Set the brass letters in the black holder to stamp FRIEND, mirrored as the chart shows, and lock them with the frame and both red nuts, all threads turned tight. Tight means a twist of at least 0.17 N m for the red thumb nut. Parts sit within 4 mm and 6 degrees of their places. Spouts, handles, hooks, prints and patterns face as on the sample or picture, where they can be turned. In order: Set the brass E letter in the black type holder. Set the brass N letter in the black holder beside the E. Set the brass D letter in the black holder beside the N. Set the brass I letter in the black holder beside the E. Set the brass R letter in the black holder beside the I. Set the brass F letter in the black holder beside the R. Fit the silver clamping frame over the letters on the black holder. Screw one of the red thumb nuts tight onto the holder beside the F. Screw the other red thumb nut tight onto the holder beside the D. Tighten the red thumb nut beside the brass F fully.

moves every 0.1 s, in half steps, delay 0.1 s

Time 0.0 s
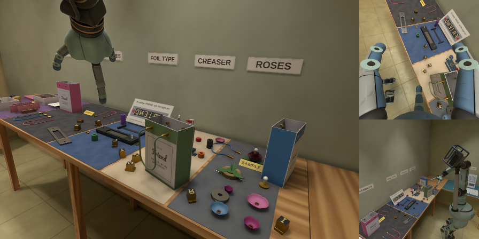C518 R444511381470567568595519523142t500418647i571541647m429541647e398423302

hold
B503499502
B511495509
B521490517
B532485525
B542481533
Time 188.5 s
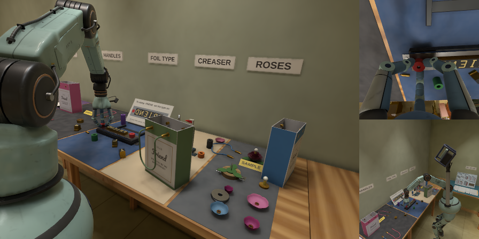C518 R405586487500600500542500409018t500482646i514509645m486511645e419474417

hold
R500496500500498500500t500514494i484490491m515489491
Rt500499500i499500500m501500500
R499496498500496500500t500498500i502501500m499501500
R499498498500488500500t500496500i503502500m497502500
R500500500500466500500i502501499
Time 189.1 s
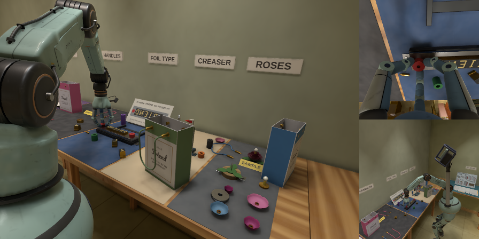C518 R405585487500600500543500410023t500480646i516510646m484512646e419473417

R500500500500442500500
R500500500500418500500i501500500
R500500500500402500500i501500500
R500500500500398500500
R500500500500396500500t500499500i502501501m498500500
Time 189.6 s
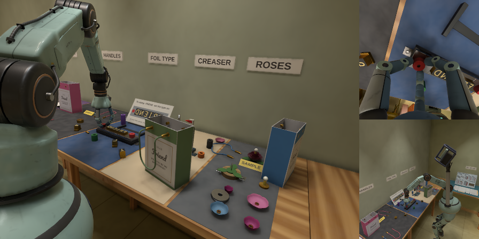C518 R405585487500600500587500451028t500477646i518511645m482513646e419473417

R500498500500394500500i503501501m497500500
R500498500500394500500t500498500
R500500500498396501500
R501500502498396501500m499500500
R501500502500396500500i501501500
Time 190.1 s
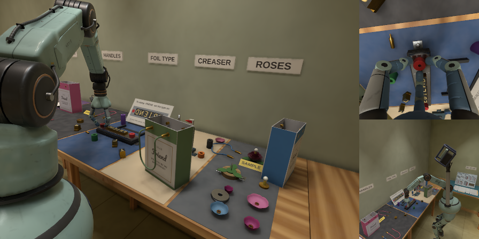C518 R405585487500600500589500546032t500475646i520512646m479513646e419473417

R500500500500396500500
R499500498500394500500
R500500500498396501500
R500500500498396501500
R500500500500396500500
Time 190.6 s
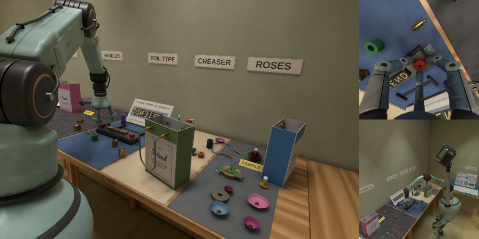C518 R405585487500600500511500599034t500475646i521513646m479513646e419473417

R500500500500394500500
R500500500500394500500
R500500500500396500500
R500500500500396500500
R500500500498394501500
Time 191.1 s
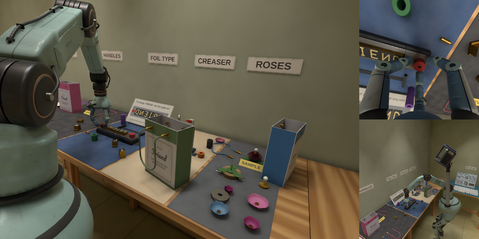C518 R405585487500600500417500556034t500475646i521513646m479513646e419473417

R500500500498396501500
R500500500500396500500
R500500500500396500500
R500500500500394500500
R500500500500396500500
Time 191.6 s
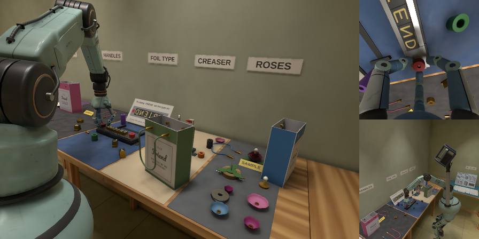C518 R405585487500600500408500461034t500475646i521513646m479513646e419473417

R500500500500396500500
R500500500500394500500
R500500500500396500500
R500500500500402500500
R500500500500440500500
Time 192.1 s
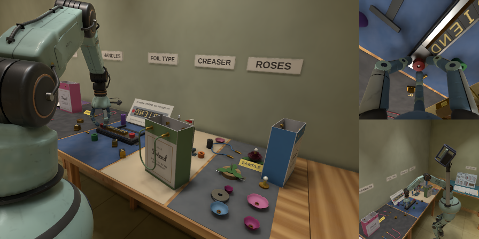C518 R405585487500600500472500404034t500475646i521513646m479513646e419473417

R500500500500478500500
hold
hold
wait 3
R500502500
hold
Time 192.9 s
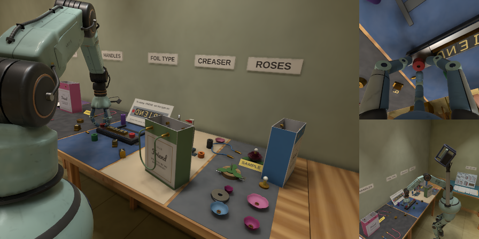C518 R405585487500600500499500400034t500475646i521513646m479513646e419473417

hold
hold
R500500500500504500500t500510500i492495500m508495500
R500500500500512500500t500506498i492495497m507495497
R500500500500532500500t500503500i498498500m502498500
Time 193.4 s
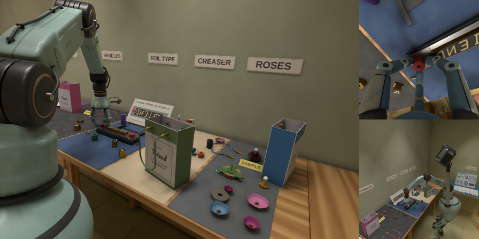C518 R405585487500600500497500400025t500480646i518511646m482511646e419473417

R500500500500554500500t500503499i497498499m502498499
R501500502500578500500t500514495i484492493m515491493
R501500502500594500500t500523488i473485482m527484482
R500500500500602500500t500523487i472484480m528482480
R500500500500602500500t500524485i470482477m529480477
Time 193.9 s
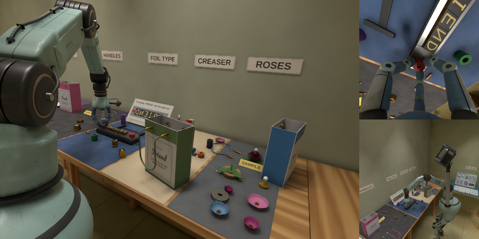C518 R405585487500600500436500423019t500483646i515509645m486511645e419474417

R500498500500604500500
R500498500500604500500
R500498500500604500500
R500498500500602500500
R500498500499602498500
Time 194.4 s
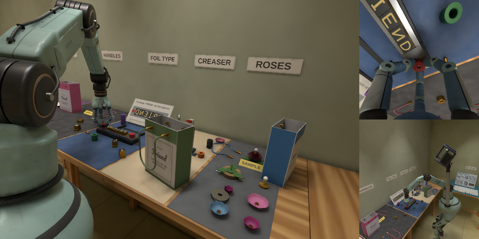C518 R405585487500600500401500510019t500483645i515509645m486510645e419474417

R502498499499602498500
R502498499502602499500
R502498499502602499500
R500498500500602500500t500524486m527479478
R500498500500600500500
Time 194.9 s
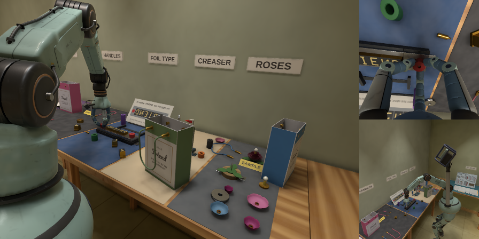C518 R405586487500600500451500587019t500483645i515509645m486511645e419473417

R502498499500582500500
R502498499500562500500
R502498499500552500500
R502498499500550500500
R502498499500550500500
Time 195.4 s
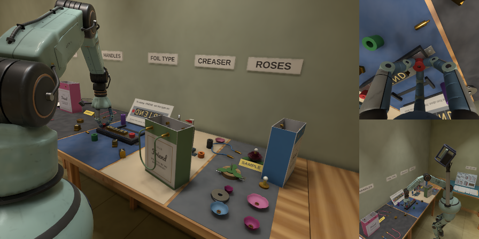C518 R405586487500600500516500599019t500483645i515509645m486510645e419474417

R502498499500550500500
R500498500500550500500
R500498500500550500500i470484478m526478478
R502498499499550498500
R502498499501550497500
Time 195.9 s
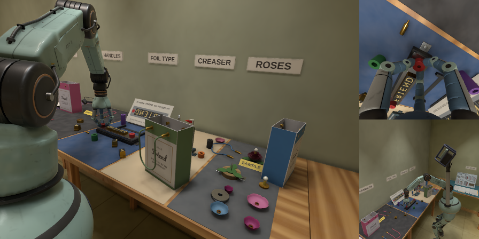C518 R405586487500600500559500580019t500483645i515509645m486510645e419474417

R500498500502550499500
R500498500500550500500
R500498500500550500500
R500498500500550500500
R500498500500550500500i469485478m525477478
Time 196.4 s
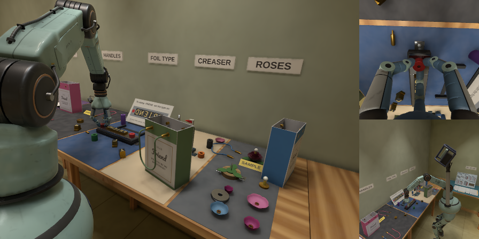C518 R405586487500600500589500545019t500483645i515508645m486511645e419474417

R500498500500550500500
R500498500500550500500
R500498500500548500500
R500498500502538499500i468486477m525475477
R500498500502526499500
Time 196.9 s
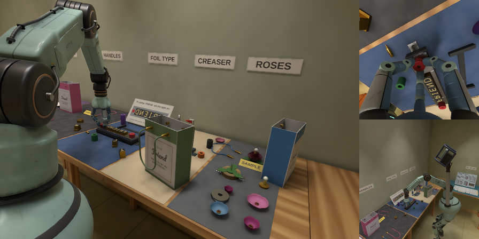C518 R405586487500600500600500502019t500483646i516508645m487511645e419474417

R500498500500518500500
R500498500500516500500i468487477m524474477
R500498500500518500500
R500498500499518498500
R500498500499518498500i467488477m523473477
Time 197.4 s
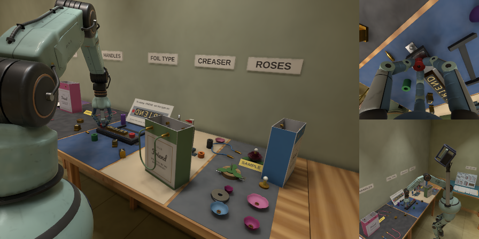C518 R405586487500600500599500483019t500482646i516507645m487511645e419474417

R500498500500518500500
R500498500500520500500
R500498500500520500500
R500498500500518500500
R500498500500518500500t501525485i467489477m522472477
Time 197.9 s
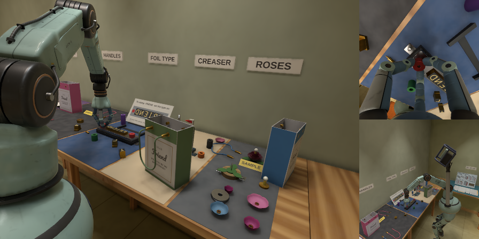C518 R405586487500600500595500469019t500482646i516507645m487511645e419474417

R500500500500496500500
hold
hold
hold
hold
R500500500500498500500t501517491i478491487m517481486
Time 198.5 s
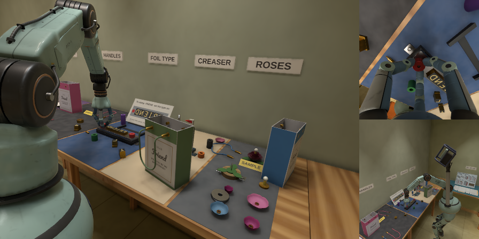C518 R405586487500600500596500471018t500482646i515508645m486510645e419474417

R500498500500494500500t500504498i494498498m504495498
Rt500499500i501501500m499501500
R500498500t500497500i503502500m497502500
R500488500500500500500t500494500i505503500m494503500
R502476499t500492500i507505500m491503500
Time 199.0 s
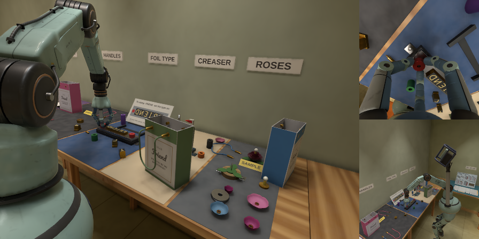C518 R405585487500600500596500473025t500479646i518510646m484512646e419473417

R505462496i505504501m493502501
R515456489502498499500
R539462473511490500500m498500501
R561476459522480500500
R570486451535468496500t500500501
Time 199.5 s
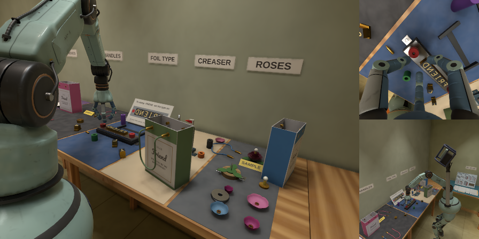C518 R411576484500600506598502479040t500472646i524514647m476514647e422464411

R575492447543460493500
R578496443532454489500
R581498444514452481500
R580502449488452481500
R578504454466454486500
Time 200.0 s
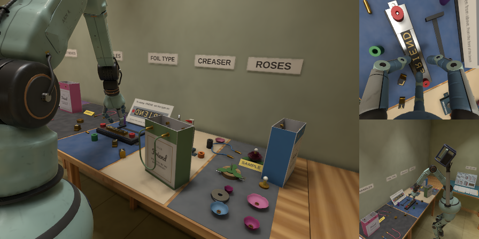C518 R432574470502595531598492519040t500472647i524514647m476514647e433447396

R572510459456458494500
R565518464459464500500
R546534474472478501500
R526544485487488499500
R510540494
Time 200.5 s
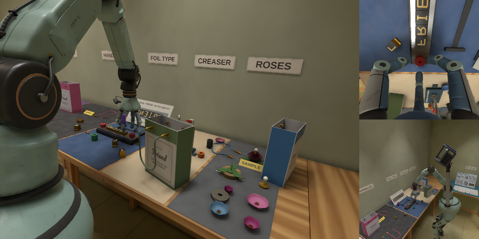C518 R449581459500600500586500551040t500472647i524514647m476514647e442453401

R502526499
R500514500
hold
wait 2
R498500501500502500500t500513500i490494500m511494500
R499502503500504500500
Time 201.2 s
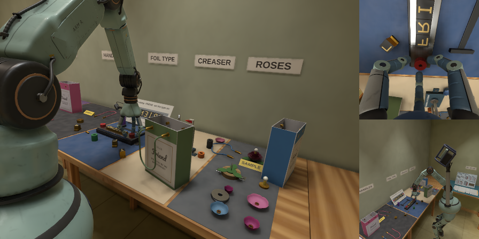C518 R450585459500600500586500551040t500472647i524514647m476514647e443455403

R502502504500506500500t500504498i495497498m505497498
R502500504500506500500t500510494i485492492m514492492
R501500502500510500500t500517490i478488486m522488486
R500500500500516500500t500521489i474486483m526485483
R500498500500524500500t500521489i474487483m527485482
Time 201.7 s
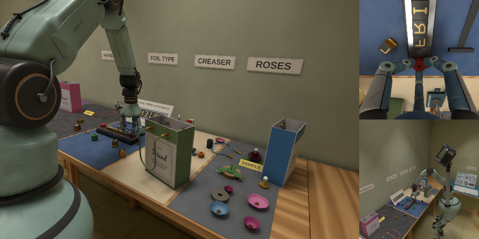C518 R450585459500600500589500546020t500483645i516508645m484509646e443456404

R500498500500530500500i472487482m527484481
R500498500500532500500t500522487i470487479m527481479
R501498502500532500500t500523487i467488478m528479478
R501498502500534500500m527478478
R501498502500532500500i466491478m525477478
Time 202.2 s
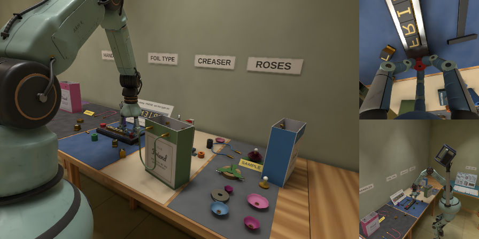C518 R450585459500600500598500521019t500484645i518504645m487512645e443456404

R501498502500524500500
R501498502500518500500i465492478m525476478
R501498502500514500500
R501498502500512500500i464493478m524475478
R501498502502512499500
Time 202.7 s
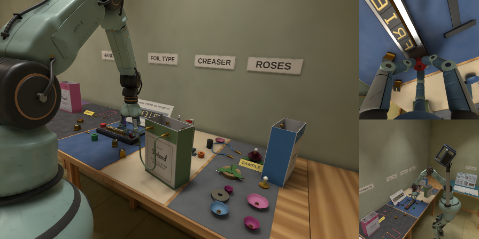C518 R450585459500600499600500500018t500484645i518504645m487512645e443456404

R501498502502512499500i464494477m524474477
R500498500500512500500
R501498502500512500500
R500498500500512500500i463495477m524473477
R500498500500512500500
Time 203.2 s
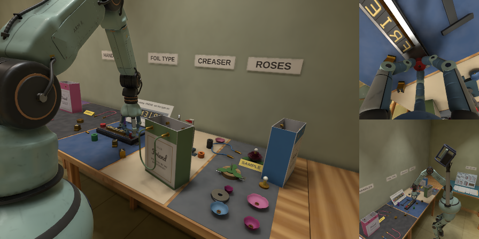C518 R450585459500600500599500490018t500484645i517505645m487511645e443456404

R500498500500512500500
R500498500500512500500
R500498500500512500500t501523486i463496477m524472476
R500498500499512498500
R500498500499514498500
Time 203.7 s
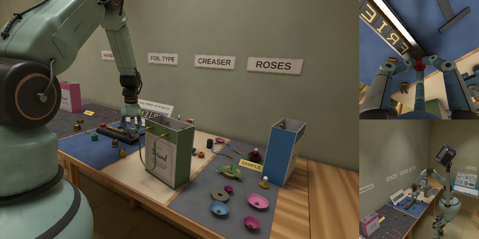C518 R450585459500600500598500480018t500484645i517505645m486511645e443456404

R500498500500514500500
R500498500500512500500t501522487i463497477m524472476
R500498500500512500500
R500498500500514500500
R500498500500514500500
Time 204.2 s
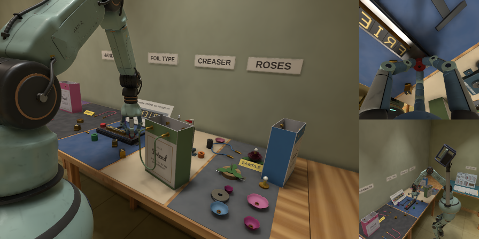C518 R450585460500600500595500470018t500484645i517506645m485511646e443456404

R500500500500496500500
Rt501522487i463497478m524471476
hold
hold
hold
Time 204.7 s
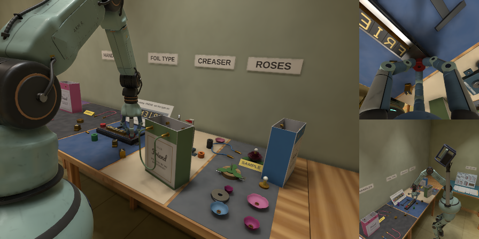C518 R450585460500600500596500470018t500484645i515508645m484509646e443456404

R499500498500498500500t501513494i479494489m517483488
R499498498500494500500t500501499i498500499m502498499
R499498498500496500500t500498500i502501500m499501500
R499498498t500496500i503502500m497502500
R499492498t500491500i507505500m492504500
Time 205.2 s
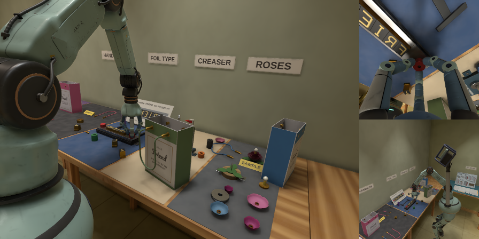C518 R450585460500600500596500474022t500482645i517508646m483510646e443456404

R500480500t500478501i520513500m481510500
R500462500t500477501i521514500m481511500
R500444500502500499500i514509500
R499430492508502499500m494504500
R497422482514504498500
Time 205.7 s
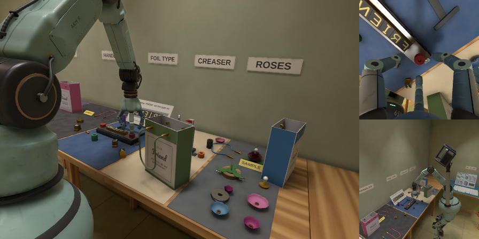C518 R449577459501600500596500473070t500457646i538521646m463521646e442451400

R493424468520504496500
R491434458520504496500
R491446458516504497500
R493460464513504499500
R494474474
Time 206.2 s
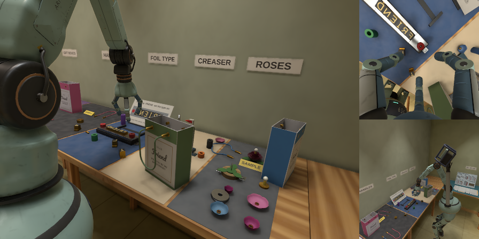C518 R448558451504599517595502470073t500455646i539522646m462522646e439435379

R495486483
R499494492
hold
hold
hold
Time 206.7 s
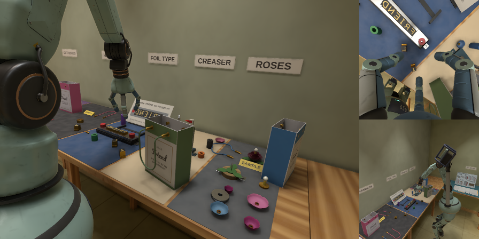C518 R447554447504598519595502469073t500455646i539522646m462522646e438432373

hold
hold
hold
hold
hold
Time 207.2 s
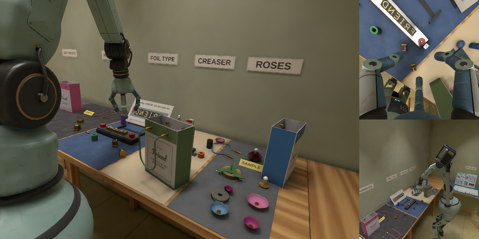C518 R447554447504598519595502469073t500455646i539522646m462522646e438432373

hold
hold
hold
hold
hold
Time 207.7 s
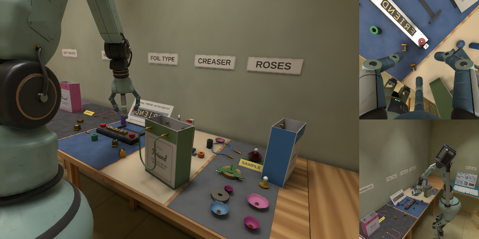C518 R447554447504598519595502469073t500455646i539522646m462522646e438432373

done
